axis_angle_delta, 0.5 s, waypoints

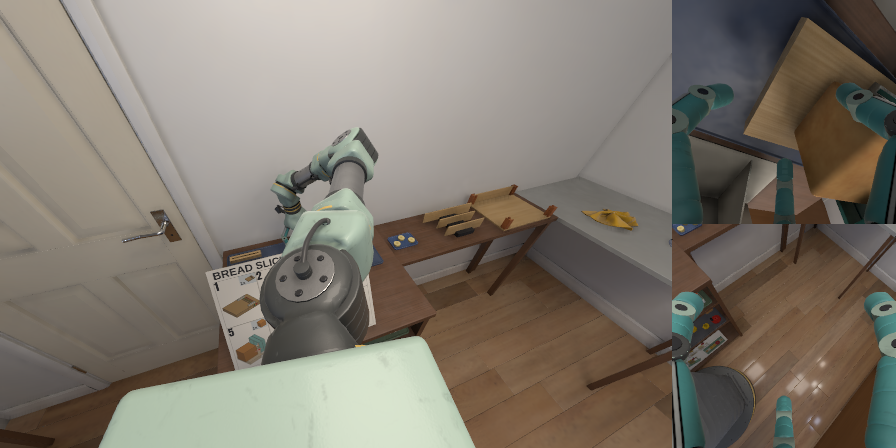R 434 -60 409, 48 56 -67, 54 -80 -28, 142, tips 0 -82 147, 71 41 147, -71 41 147. L 24 724 106, 15 4 -99, 25 96 8, 99, tips 0 58 147, 49 -28 147, -50 -28 147. Base. Head 80 40. Camera 39 87 709, 13 75 -65, 98 -17 0

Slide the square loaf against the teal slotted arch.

right position: 0.0 -0.1 0.0; rotation: 0.67 -0.74 0.00 0.1
left position: -0.9 -0.1 10.5; rotation: 0.86 0.51 0.11 9.8; gripper: 14.2; thumb: 0.0 2.4 0.0; index: 2.1 -1.2 0.0; middle: -2.1 -1.4 0.0
base: 0.0 0.0 0.0
